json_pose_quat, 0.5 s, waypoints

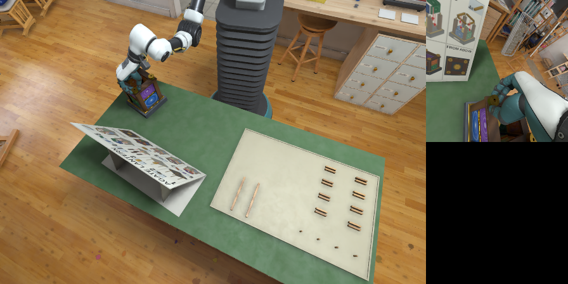R 583 -393 169, -1 0 -100, 54 -84 0, 14, tips 15 32 124, 23 64 125, 5 57 123, -10 43 56, -22 42 51. Base. Camera 1091 93 823, -45 -14 -88, -23 97 -4
{"arm": {"position": [0.583, -0.393, 0.169], "rotation": [0.001, -0.959, -0.284, 0.005], "gripper": 0.014, "thumb": [0.015, 0.032, 0.124], "index": [0.023, 0.064, 0.125], "middle": [0.005, 0.057, 0.123], "ring": [-0.010, 0.043, 0.056], "little": [-0.022, 0.042, 0.051]}, "base": [0.000, 0.000, 0.000]}

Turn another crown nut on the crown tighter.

{"arm": {"position": [0.584, -0.392, 0.169], "rotation": [0.001, -0.960, -0.279, 0.003], "gripper": 0.031, "thumb": [0.015, 0.021, 0.124], "index": [0.023, 0.074, 0.125], "middle": [0.005, 0.069, 0.124], "ring": [-0.010, 0.043, 0.058], "little": [-0.022, 0.041, 0.053]}}
